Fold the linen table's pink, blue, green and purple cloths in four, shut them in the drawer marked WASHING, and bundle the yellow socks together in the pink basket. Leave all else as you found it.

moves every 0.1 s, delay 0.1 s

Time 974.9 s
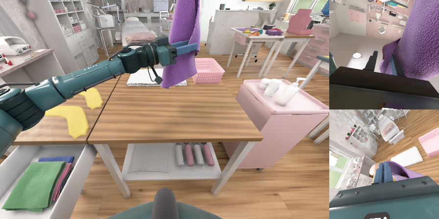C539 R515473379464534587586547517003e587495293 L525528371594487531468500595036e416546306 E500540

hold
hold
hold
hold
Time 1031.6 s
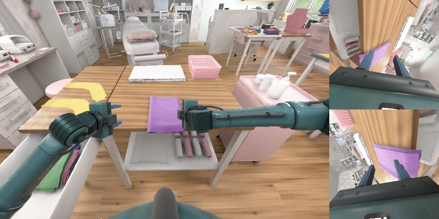C539 R519596365484556582500583444055e598545302 L455587349520552583499415553055e398597258 E500540

B449500499
B459500500
B474500500
B489500500
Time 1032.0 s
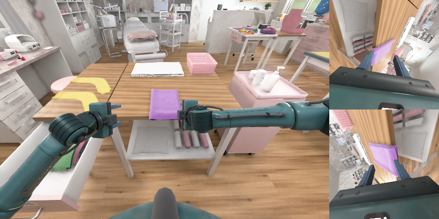C539 R519595365484555582500583444055e598545303 L455586350520552583499415553055e398597258 E500540

hold
hold
hold
hold
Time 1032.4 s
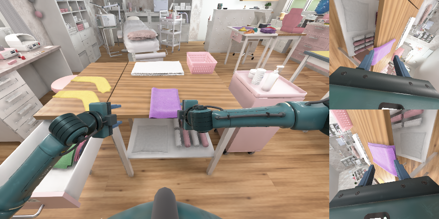C539 R519596365484556582500583444055e598545302 L455587349520552583499415553055e398597258 E500540

hold
R501505500503500500495
R501512500507500500500
R502518501511500500500
R502521503514499499500
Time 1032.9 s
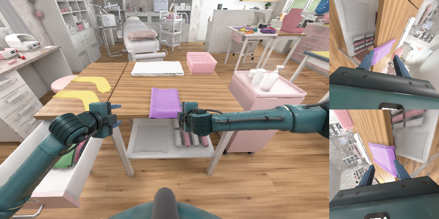C539 R519599365484550585500586449055e598550301 L455587349520552583499415553055e398597258 E500540

R502522504516499499500
R501521504516499500500
R500520504515499500500
R500519505515499500500
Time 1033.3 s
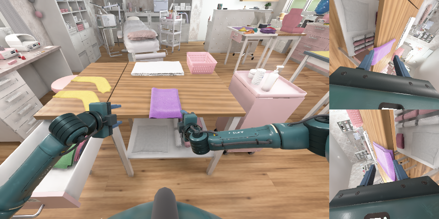C539 R520608367484530594500595470050e596562299 L455587349520552583499415553055e398597258 E500540

R498519506516500500500e485523499
R498518507515500500500
R498513507512499500500
R499508505508500499500
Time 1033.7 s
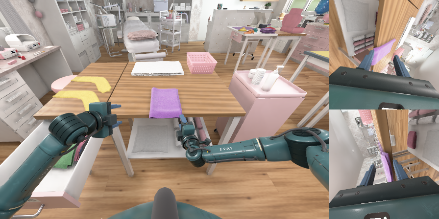C539 R519616370483509598500600491050e590571299 L455586349520552583499415553055e398597258 E500540

R499504503504500500500
R499502501501500500500
hold
hold
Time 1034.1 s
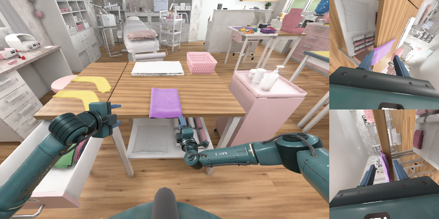C539 R519617371483503599500600497050e588573299 L455586349520552583499415553055e398597258 E500540

L501500500
L504501499500502500500
L511502498500506500500
L519504496500510500500
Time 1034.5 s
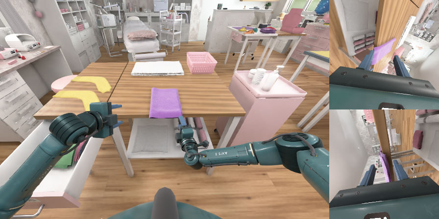C539 R519617371483504599500600496050e588573299 L458587349524552582501415553055e398597258 E500540

L527504494500514499500
L535504491500518498500
L541504488501521497500e498496504
L545503484502523496500e497495504
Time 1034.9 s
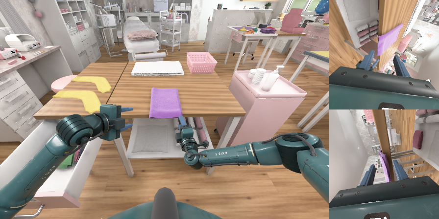C539 R519617371483504599500600496050e588573299 L472589345544551574513415551055e399596259 E500540

L547501479503525494500e498496504
L549498475504526492500e498497504
L548495473505526489500e498496505
L546491471505525486500e498496506
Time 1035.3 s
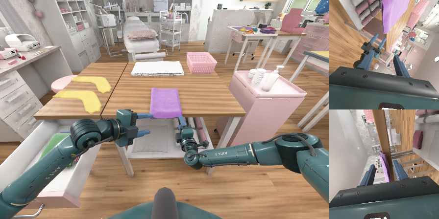C539 R519618371483504599500600496050e588573299 L492589336573541554520410540055e398595261 E500540

L541488472505522484500e498496506
L535484474505518482500e498495506
L528483480505513481500e498495506
L522484487504507480500e498495506
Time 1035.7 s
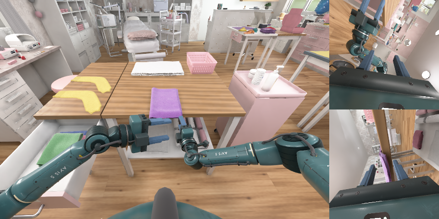C539 R519617371483504599500600496050e588573299 L508583325593516534506404529055e398593264 E500540

L515487496502501481500e498494506
L509488508501495482500e500494509
L505488521501489484500e503494514
R500500500 L501492530501485488500e505493518
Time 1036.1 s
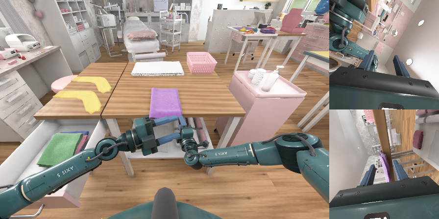C539 R519618371483504599500600496050e588573299 L513578328591491540479405525055e398591268 E500540

L496499535500481492500e505492518
L491509537499478496500e505491517
L486518537498477500500e505490517
L482524536497477503500e504490516
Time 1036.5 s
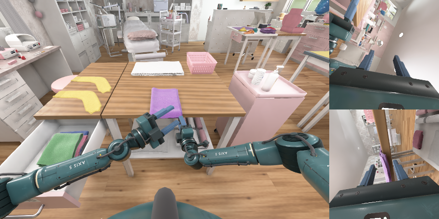C539 R519617371483504599500600496050e588573299 L509580343575485565466407517055e400587275 E500540

L478528533496477507500e504490515
L474531530495477510500e504490514
L472533525495478513500e504490513
L471533521495479514500e504491512
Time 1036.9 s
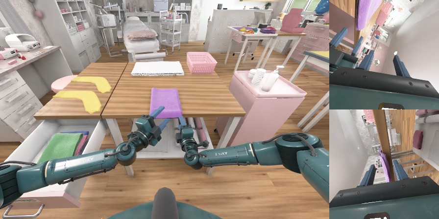C539 R519618371483504599500600496050e588573299 L498593356550497586474404512055e401583281 E500540

L471530517495481514500e503492511
L472526513495484514500e502493509
L474522509495486513500e502493507
L477518506496489511500e502494506
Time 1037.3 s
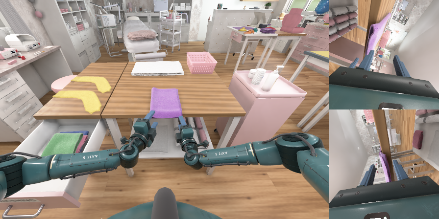C539 R519617371483504599500600496050e588573299 L486604362526512596491401514055e403580285 E500540

L481514504497491509500e502495505
L486511503498493507500e501497504
L492506502499496504500
L496503501499498502500
